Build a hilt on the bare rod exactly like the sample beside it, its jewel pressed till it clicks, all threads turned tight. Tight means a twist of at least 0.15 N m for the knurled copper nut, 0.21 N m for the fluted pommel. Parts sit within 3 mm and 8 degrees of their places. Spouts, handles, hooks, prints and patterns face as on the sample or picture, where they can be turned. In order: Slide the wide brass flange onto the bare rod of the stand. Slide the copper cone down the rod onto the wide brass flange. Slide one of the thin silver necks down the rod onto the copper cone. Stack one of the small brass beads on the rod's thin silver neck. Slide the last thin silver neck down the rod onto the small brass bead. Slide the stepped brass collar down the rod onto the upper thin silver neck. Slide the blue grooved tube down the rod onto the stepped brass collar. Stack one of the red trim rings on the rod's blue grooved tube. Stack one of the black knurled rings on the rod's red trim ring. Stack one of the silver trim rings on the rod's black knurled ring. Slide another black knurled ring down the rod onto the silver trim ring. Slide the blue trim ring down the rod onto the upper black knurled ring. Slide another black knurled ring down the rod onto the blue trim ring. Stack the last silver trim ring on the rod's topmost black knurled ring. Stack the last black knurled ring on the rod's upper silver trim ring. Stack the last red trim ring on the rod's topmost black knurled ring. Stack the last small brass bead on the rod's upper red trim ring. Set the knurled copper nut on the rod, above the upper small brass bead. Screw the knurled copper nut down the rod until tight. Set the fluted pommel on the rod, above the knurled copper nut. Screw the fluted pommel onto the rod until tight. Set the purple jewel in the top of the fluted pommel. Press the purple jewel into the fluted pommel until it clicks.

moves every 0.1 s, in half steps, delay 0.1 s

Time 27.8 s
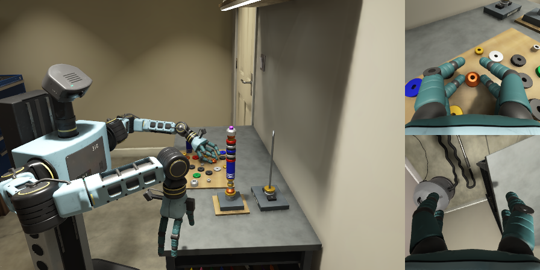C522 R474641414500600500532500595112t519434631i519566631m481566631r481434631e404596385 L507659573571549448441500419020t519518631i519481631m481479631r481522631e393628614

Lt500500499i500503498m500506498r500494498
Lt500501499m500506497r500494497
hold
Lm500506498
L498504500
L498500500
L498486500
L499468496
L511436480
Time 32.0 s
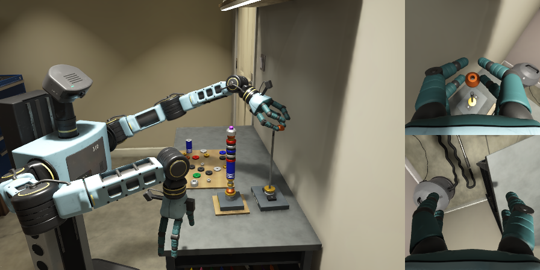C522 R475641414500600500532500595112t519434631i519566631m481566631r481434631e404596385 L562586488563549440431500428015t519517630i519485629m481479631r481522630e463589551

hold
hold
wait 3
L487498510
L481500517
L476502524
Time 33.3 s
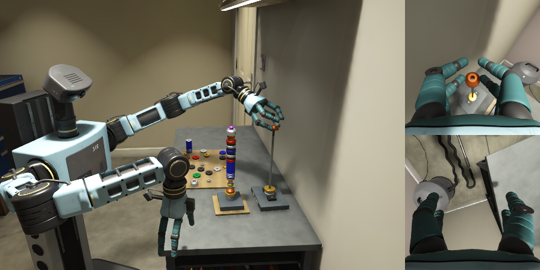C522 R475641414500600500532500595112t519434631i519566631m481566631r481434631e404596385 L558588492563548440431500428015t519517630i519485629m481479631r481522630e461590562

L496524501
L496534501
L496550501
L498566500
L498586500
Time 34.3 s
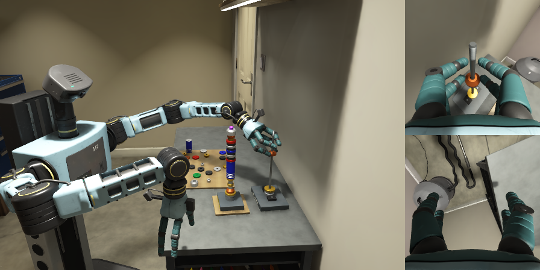C522 R475641414500600500532500595112t519434631i519566631m481566631r481434631e404596385 L558615492563548440431500428015t519517630i519485629m481479631r481522630e462600571

L496614501e505542505
L496612501500502500500e504540501
L496600501e506538497
L496586501
L496562501
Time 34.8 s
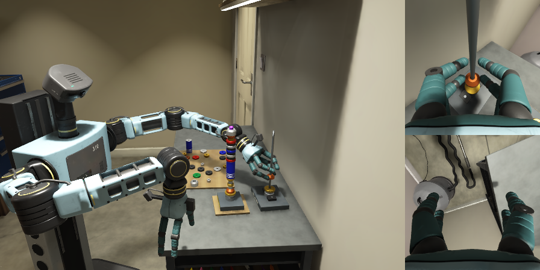C522 R475641414500600500532500595112t519434631i519566631m481566631r481434631e404596385 L558639493563548439430500428015t519517630i519485629m481479631r481522630e462608573

L496540501
L496520501
hold
hold
hold
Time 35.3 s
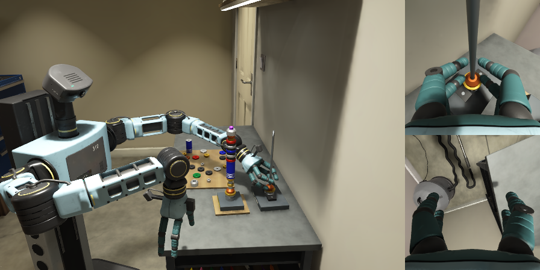C522 R475641414500600500532500595112t519434631i519566631m481566631r481434631e404596385 L558648493563548439430500428015t519517630i519485629m481479631r481522630e462612573

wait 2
Lt500501500i500499500m500505499r500495499
Lt500505501i500494501m500500499r500499500
Lt500510501i500488501m500495500r500505500
Lt500511501i500487501m500493500r500507500
Li500491501
Lt500503500
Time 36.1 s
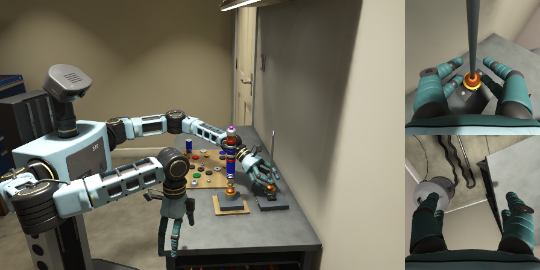C522 R475641414500600500532500595112t519434631i519566631m481566631r481434631e404596385 L558648493563549439430500428036t519527631i519475630m481474631r481527631e462612573

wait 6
L498498498
hold
hold
L498498498
hold
hold
L486498512
L470498527
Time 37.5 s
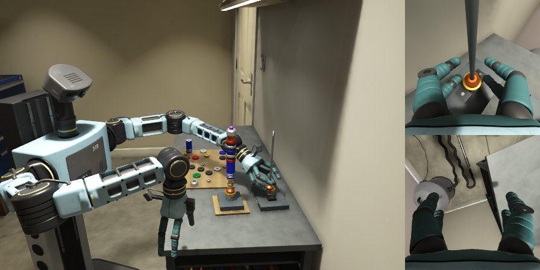C522 R475641414500600500532500595112t519434631i519566631m481566631r481434631e404596385 L558648492563549439430500428040t519528631i519472631m481472631r481529631e462612573

L443498550
L418500566500504500500
L394506572500510500500
L382508570500516502500
L373512567500522502500
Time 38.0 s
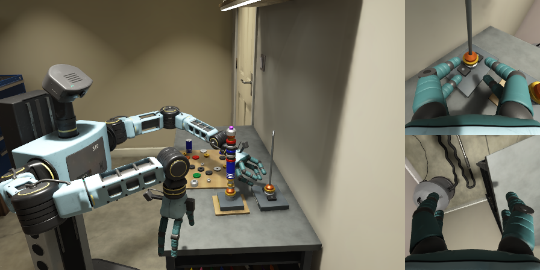C522 R475641414500600500532500595112t519434631i519566631m481566631r481434631e404596385 L544648504562548438429501430040t519528631i519472631m481472631r481529631e455611587

L370512564500524502500
L368512562502526502500
L368512562502526502500
L372512559502526502500
L379512556500524502500
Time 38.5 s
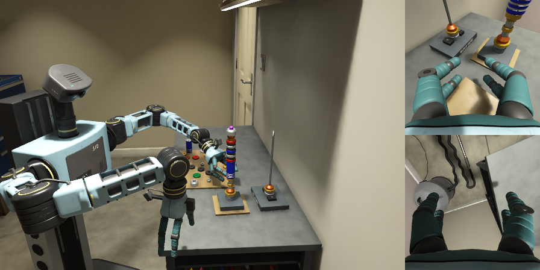C522 R475641414500600500532500595112t519434631i519566631m481566631r481434631e404596385 L517651518551549429418501442040t519528631i519472631m481472631r481529631e435614606

L402508544500520502500
L426506532500516502500e436506520
L457502519e463506510
Le482508503
hold
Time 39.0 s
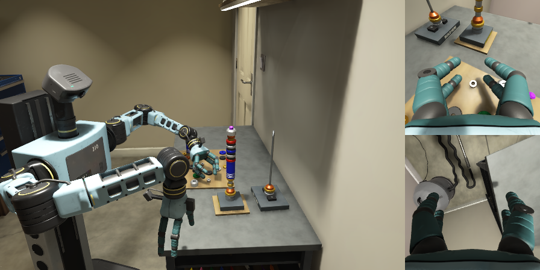C522 R475641414500600500532500595112t519434631i519566631m481566631r481434631e404596385 L500652525542550424412501452040t519528631i519472631m481472631r481529631e417615613

hold
hold
hold
L498512500t500495500i500505500m500504500r500496500
L498524500500502500500
L498530500t500495500i500505500m500504500r500496500
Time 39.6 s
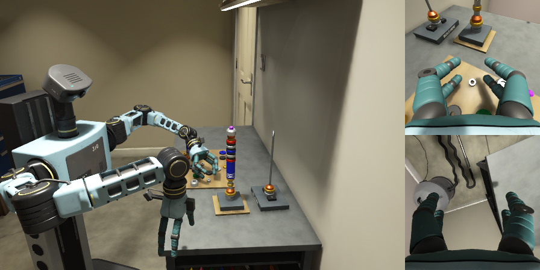C522 R475641414500600500532500595112t519434631i519566631m481566631r481434631e404596385 L500653526541550424412500452039t519527631i519473631m481472631r481528631e417615614

L498528500t500496500i500504500m500504500r500496500
Lm500504500r500496500
L498508498t500499500m500501500r500499500
L498502498t500496499i500507498m500506499r500494499
Lt500499500i500501500m500501500r500498500
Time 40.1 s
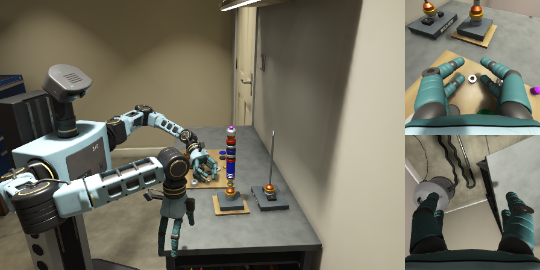C522 R475641414500600500532500595112t519434631i519566631m481566631r481434631e404596385 L500658526541550423412500453026t519521631i519479631m481478631r481523631e417615613

Lt500497499i500504499m500504499r500496499
L498498500t500502501i500498501m500499501r500500501
Lt500496501i500503501m500503501r500497501
L498502500500498500500i500503501m500503501r500497501
Lt500495500i500504500m500504500r500496500
Lt500494500i500505500m500505500r500495500
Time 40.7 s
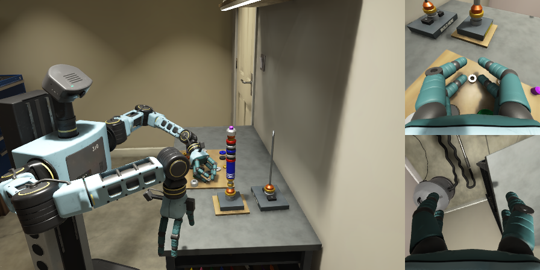C522 R475641414500600500532500595112t519434631i519566631m481566631r481434631e404596385 L500658526541550424412500453016t519516631i519484631m481482631r481518631e417615613

Lt500494500i500505500m500505500r500495500
Lt500494500i500505500m500505500r500495500
Lt500494500i500505500m500499500r500500499
Lt500494500i500505500m500499500r500500499
Li500505500
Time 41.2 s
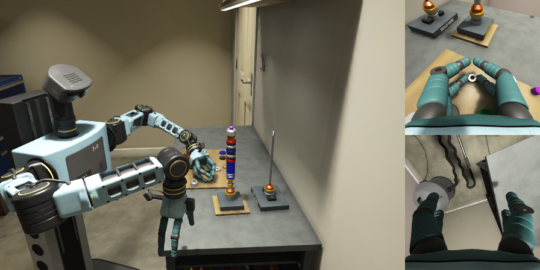C522 R475641414500600500532500595112t519434631i519566631m481566631r481434631e404596385 L500659526541550424412500452001t519507631i519490631m481485632r481515631e417615613

Lt500499499i500501499m500503499r500498499
Lt500497498i500505498m500507498r500494499
L498498500
L498486500i500505498r500494499
L498470498t500497499
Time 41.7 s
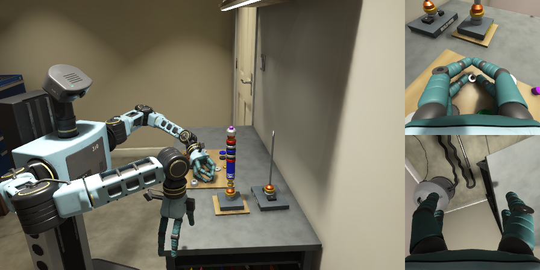C522 R475641414500600500532500595112t519434631i519566631m481566631r481434631e404596385 L500659526541550424412500452000t519505631i519492631m481486631r481515631e417615613

L509442492500498500500
L524416484500494500500
L542400473500492500500
L555392465500488500500
L564390459500486500500
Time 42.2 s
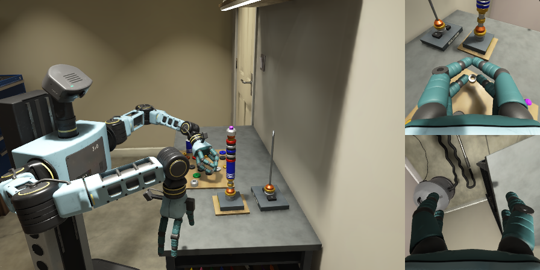C522 R474641414500600500532500595112t519434631i519566631m481566631r481434631e404596385 L505644523543550425414500450000t519505631i519492631m481486631r481515632e420614613

L566388457500484498500
L568390457500484498500i500504498
L568388457500484498500
L568388457500484498500e573458448
L568388457500484498500e570452442
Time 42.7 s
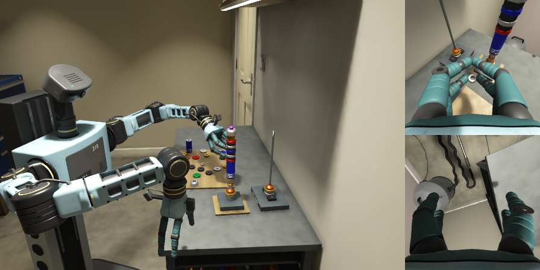C522 R475641414500600500532500595112t519434631i519566631m481566631r481434631e404596385 L520622515551551430419500441000t519505631i519492631m481486631r481515632e435610605

L566388457500484498500t500498499e568450434
L566388457500484498500i500503498e565450427
L568390457500484498500
L570394456500484498500
L577404451500482498500r500495498
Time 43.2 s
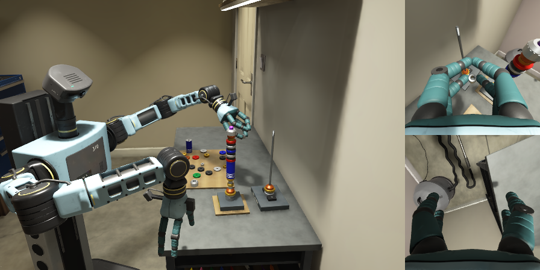C522 R475641414500600500532500595112t519434631i519566631m481566631r481434631e404596385 L535599506558551436426500433000t519505631i519492630m481486631r481515632e449600592

L586420445500482498500t500498499
L596446440500482498500
L599472437500484498500
L584492446500486498500
L564500459
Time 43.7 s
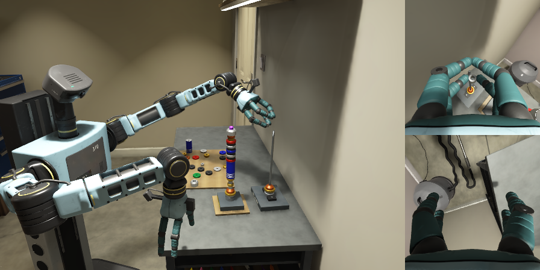C522 R475641414500600500532500595112t519434631i519566631m481566631r481434631e404596385 L554586494564551443434499425000t519505631i519492630m481486631r481515631e460590568

L537502478501492496500
hold
hold
L500500502
hold
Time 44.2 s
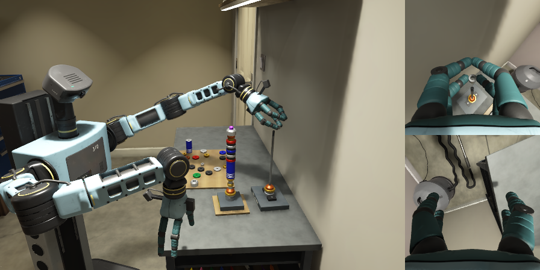C522 R474641414500600500532500595112t519434631i519566631m481566631r481434631e404596385 L561586490567550446437500422000t519505631i519492630m481486631r481515631e462589555

hold
L498500500
L494500503
L489500506498502500500
L485502510
L482504513
L484508513
